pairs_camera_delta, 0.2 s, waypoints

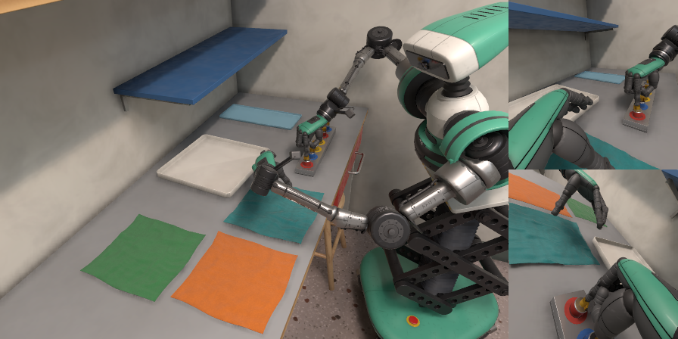R 190 -60 1298, -10 91 40, -90 8 -42, 0, tips 21 44 80, 17 50 125, 6 44 74, -10 40 66, -22 39 59. L 83 1 1141, 47 31 83, 42 75 -51, 96, tips 15 12 123, 21 -106 124, 4 -106 125, -12 -107 122, -28 -104 102. Base. Camera 760, -5 -83 -56

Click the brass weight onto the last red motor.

R: position x=+0 y=-4 z=-3 rotation rx=-0.4 ry=-0.6 rz=+0.2 thumb thumb_x=+0 thumb_y=+0 thumb_z=+0 index index_x=-1 index_y=+3 index_z=+1 middle middle_x=+0 middle_y=+0 middle_z=+0 ring ring_x=+0 ring_y=+0 ring_z=+0 little little_x=+0 little_y=+0 little_z=+0 | L: position x=+0 y=+0 z=-1 | base forward=+0 left=+0 turn_left=+0.0
